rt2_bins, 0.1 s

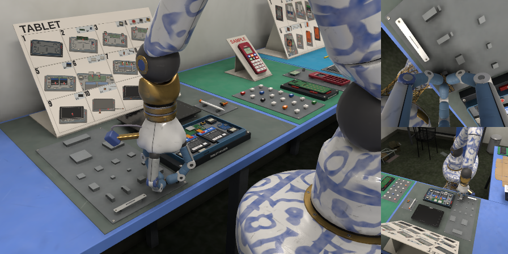R 371 146 5, 0 1 -100, 50 -87 -1, 8, tips 0 -12 132, 11 6 132, -11 5 131. Base. Camera -84 497 419, 65 -61 -45, -68 -73 -1

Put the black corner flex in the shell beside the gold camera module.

0 128 128 133 128 128 128 245 128 128 128 128 128 128 128 128 128 128 128 128
